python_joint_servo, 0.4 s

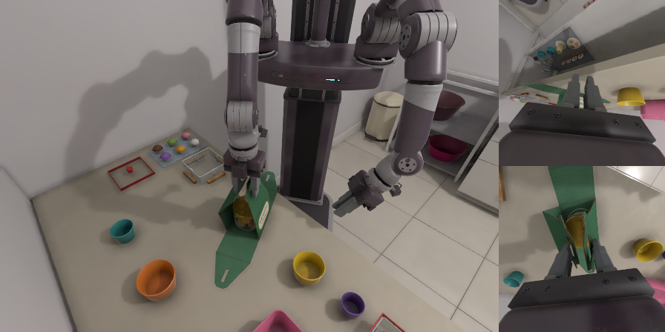R joints -9 55 10 81 0 33 13, 526 -112 140, 1 0 -100, 8 100 0, 40. L joints 12 46 58 58 69 38 -152, 459 141 50, 14 -56 -81, 97 24 0, 14. Torso joints 822. Base. Camera 1015 53 666, -72 -23 -65, -27 96 -4
right.servo_j([-0.161, 0.967, 0.168, 1.422, 0.004, 0.570, 0.235])
right.gripper.move(0.040)
left.servo_j([0.210, 0.809, 1.021, 1.010, 1.211, 0.669, -2.654])
left.gripper.move(0.014)
torso.move(0.822)
base.move(0.000, 0.000, 0.000)

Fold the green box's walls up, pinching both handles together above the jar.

right.servo_j([-0.137, 0.962, 0.170, 1.425, 0.075, 0.565, 0.152])
right.gripper.move(0.066)
